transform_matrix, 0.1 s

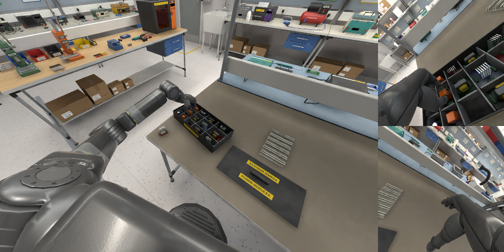R 381 -424 1173, 0 0 -100, 88 -48 0, 96, tips 15 -12 123, 21 106 124, 4 106 125, -13 107 122, -28 104 102. L 578 247 903, 4 -2 -100, -90 43 -4, 4, tips 15 -34 124, 16 -60 125, 7 -45 63, -11 -43 56, -22 -42 51. Base. Head 23 49. Camera 70 30 1423, 59 26 -76, 40 -92 -1
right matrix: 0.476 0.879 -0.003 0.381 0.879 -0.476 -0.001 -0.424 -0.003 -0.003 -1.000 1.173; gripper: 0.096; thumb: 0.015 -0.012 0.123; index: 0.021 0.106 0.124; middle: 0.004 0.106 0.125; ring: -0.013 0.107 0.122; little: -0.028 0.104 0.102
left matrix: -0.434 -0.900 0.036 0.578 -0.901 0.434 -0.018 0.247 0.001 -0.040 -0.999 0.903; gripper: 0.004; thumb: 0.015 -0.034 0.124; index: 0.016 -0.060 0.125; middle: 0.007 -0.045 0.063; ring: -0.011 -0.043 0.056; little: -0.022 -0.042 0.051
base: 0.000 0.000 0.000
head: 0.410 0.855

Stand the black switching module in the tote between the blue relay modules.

right matrix: 0.476 0.879 -0.003 0.381 0.879 -0.476 -0.002 -0.423 -0.003 -0.002 -1.000 1.173
left matrix: -0.434 -0.900 0.037 0.578 -0.901 0.434 -0.019 0.247 0.001 -0.041 -0.999 0.899; gripper: 0.005; thumb: 0.015 -0.033 0.124; index: 0.016 -0.061 0.125; ring: -0.011 -0.043 0.055
